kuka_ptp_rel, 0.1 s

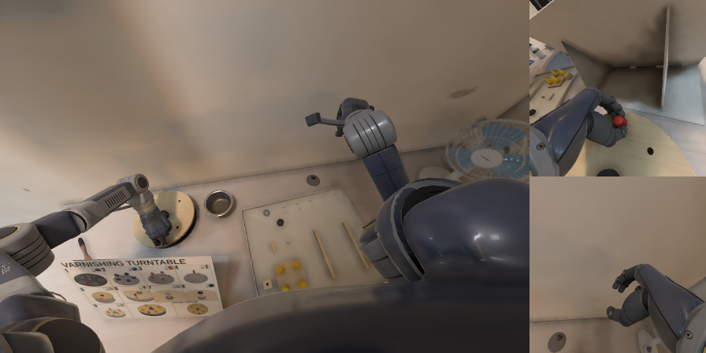R joints 74 46 -65 135 7 -100 44, 433 -366 422, 35 -24 -91, 74 -52 42, 36, tips 15 21 124, 23 72 125, 7 72 125, -10 40 66, -22 39 59. L joints 40 66 -117 50 102 -92 -138, 385 321 78, -10 22 -97, 91 42 0, 16, tips 15 -30 124, 24 -60 125, 6 -61 124, -10 -43 56, -22 -42 51. Torso joints 689. Base. Head -17 57. Camera 100 -21 787, 52 -16 -84, -30 -95 0

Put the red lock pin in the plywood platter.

L: GRIP(26.1)
L: SET_thumb({thumb_x 0.0, thumb_y 2.8, thumb_z 0.0})
L: SET_index({index_x -0.1, index_y -4.1, index_z 0.0})
L: SET_middle({middle_x 0.0, middle_y -3.5, middle_z 0.2})
L: SET_ring({ring_x 0.1, ring_y 1.2, ring_z 1.6})
